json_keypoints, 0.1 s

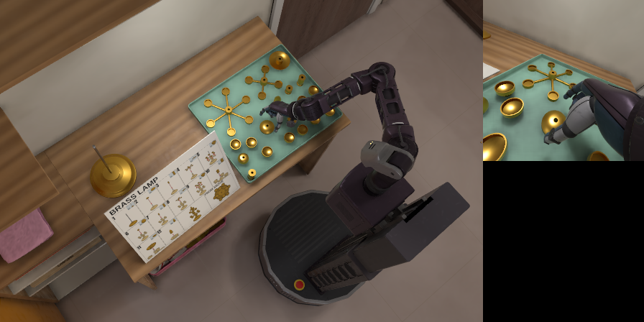R 466 -6 61, -1 42 -91, 100 2 -1, 48, tips 13 -3 105, 13 80 106, 5 37 62, -9 34 56, -18 32 50. Base. Camera 56 584 1688, 21 -24 -95, -62 -78 6
{"arm": {"points": [468.0, -56.4, 169.9, 432.2, -6.3, 61.4, 500.6, -5.0, 61.0], "thumb": [12.8, -2.6, 104.8], "index": [13.0, 80.1, 105.6], "middle": [5.0, 36.8, 62.3], "ring": [-8.6, 33.6, 55.8], "little": [-18.3, 32.4, 50.0]}, "base": [0.0, 0.0, 0.000]}

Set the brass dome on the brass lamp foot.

{"arm": {"points": [468.3, -56.4, 155.7, 439.4, -6.1, 47.1, 494.3, -5.0, 46.9], "thumb": [13.3, 10.2, 105.4], "index": [13.5, 67.8, 106.2], "middle": [5.0, 36.8, 61.3], "ring": [-8.6, 33.6, 54.8], "little": [-17.2, 33.0, 48.9]}}
